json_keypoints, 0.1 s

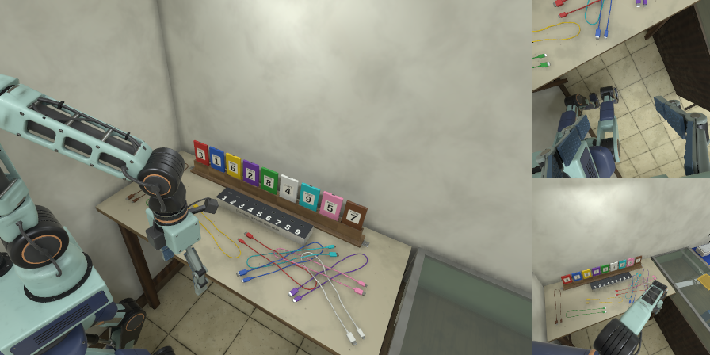R 232 -260 254, -1 0 -100, 2 -100 0, 114. Base. Camera 48 -673 865, 58 53 -62, 70 -72 3
{"arm": {"points": [232.4, -259.9, 374.4, 230.7, -193.3, 254.3, 232.7, -326.9, 254.5]}, "base": [0.0, 0.0, 0.000]}

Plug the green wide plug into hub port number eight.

{"arm": {"points": [252.3, -228.7, 362.2, 241.7, -182.6, 242.4, 250.4, -275.9, 242.4]}}
